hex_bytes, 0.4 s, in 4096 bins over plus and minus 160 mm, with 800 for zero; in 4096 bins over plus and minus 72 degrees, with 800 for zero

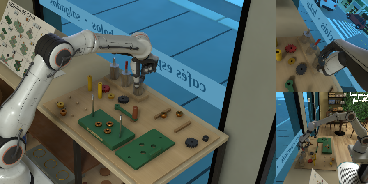R 54 1076 1645, 0 100 0, 21 0 98, 34, tips 21 39 177, 34 94 178, 9 95 178, -14 58 83, -30 58 75. Base. Camera 1176, 3 57 82, 100 -5 0

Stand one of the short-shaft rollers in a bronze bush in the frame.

8A564E5C7800800800DBD8008008008008008008008008007F88137E37F980C7E1800800800
